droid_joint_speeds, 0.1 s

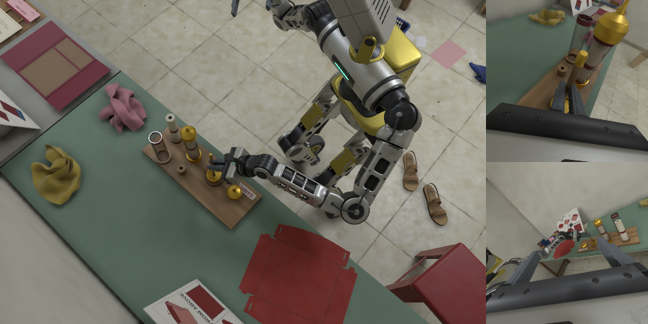R joints -6 42 72 131 -50 87 5, 260 -316 355, 60 79 -7, 71 -57 -41, 110. L joints 54 30 -57 96 -129 47 10, 576 11 117, 59 -61 -53, -72 -70 0, 8. Torso joints 359. Camera 736 543 1333, -19 -37 -91, -88 47 0

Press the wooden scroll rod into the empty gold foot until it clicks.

[0.00, 0.00, -0.01, -0.01, -0.01, 0.00, 0.00, 0.00, -0.02, -0.03, -0.02, -0.07, -0.01, -0.05, -0.03, 1.00, -0.001]
